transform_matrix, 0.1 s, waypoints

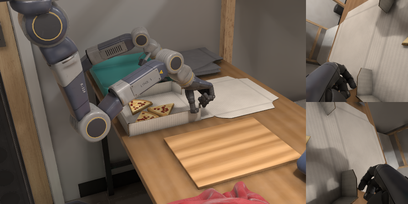R 545 -129 40, 15 -31 -94, 84 54 -4, 18, tips 17 24 107, 17 70 107, 6 44 75, -10 40 67, -22 39 60. L 547 135 40, 15 31 -94, -84 54 4, 18, tips 17 -23 106, 17 -70 108, 6 -44 75, -10 -40 67, -21 -39 60. Base. Camera 48 -1061 621, 29 84 -46, 94 -35 -5
right matrix: -0.516 0.844 0.148 0.545 0.787 0.535 -0.307 -0.129 -0.338 -0.042 -0.940 0.040; gripper: 0.018; thumb: 0.017 0.024 0.107; index: 0.017 0.070 0.107; middle: 0.006 0.044 0.075; ring: -0.010 0.040 0.067; little: -0.022 0.039 0.060
left matrix: -0.517 -0.843 0.149 0.547 -0.785 0.536 0.310 0.135 -0.341 0.043 -0.939 0.040; gripper: 0.018; thumb: 0.017 -0.023 0.106; index: 0.017 -0.070 0.108; middle: 0.006 -0.044 0.075; ring: -0.010 -0.040 0.067; little: -0.021 -0.039 0.060
base: 0.000 0.000 0.000

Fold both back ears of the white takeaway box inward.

right matrix: -0.467 0.875 0.128 0.544 0.817 0.483 -0.316 -0.125 -0.338 -0.043 -0.940 0.026; thumb: 0.017 0.023 0.106; index: 0.017 0.070 0.108
left matrix: -0.468 -0.874 0.129 0.544 -0.815 0.484 0.318 0.131 -0.340 0.044 -0.939 0.025
